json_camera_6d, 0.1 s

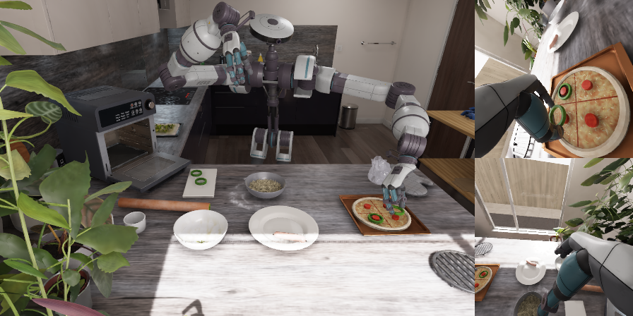R 29 -316 1127, 39 85 34, -29 47 -84, 119, tips 21 -14 152, 30 130 154, 6 130 155. L 621 190 1154, 20 97 14, 83 -24 50, 31, tips 22 -23 153, 22 -93 155, 9 -56 78. Base. Camera 737, 0 -90 -43
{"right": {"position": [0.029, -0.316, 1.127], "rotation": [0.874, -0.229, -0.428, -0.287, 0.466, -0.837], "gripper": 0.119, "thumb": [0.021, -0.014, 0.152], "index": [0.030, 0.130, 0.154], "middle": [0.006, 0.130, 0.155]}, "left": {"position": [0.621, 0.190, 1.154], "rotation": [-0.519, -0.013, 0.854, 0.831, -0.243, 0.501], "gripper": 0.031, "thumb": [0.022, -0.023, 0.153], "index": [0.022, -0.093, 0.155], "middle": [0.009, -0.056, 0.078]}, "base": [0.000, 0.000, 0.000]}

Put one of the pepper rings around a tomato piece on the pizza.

{"right": {"position": [0.029, -0.316, 1.127], "rotation": [0.874, -0.229, -0.428, -0.287, 0.467, -0.837], "gripper": 0.119, "thumb": [0.021, -0.014, 0.152], "index": [0.030, 0.130, 0.154], "middle": [0.006, 0.130, 0.155]}, "left": {"position": [0.622, 0.199, 1.158], "rotation": [-0.519, -0.013, 0.855, 0.831, -0.243, 0.501], "gripper": 0.016, "thumb": [0.023, -0.031, 0.152], "index": [0.022, -0.087, 0.154], "middle": [0.009, -0.056, 0.078]}, "base": [0.000, 0.000, 0.000]}
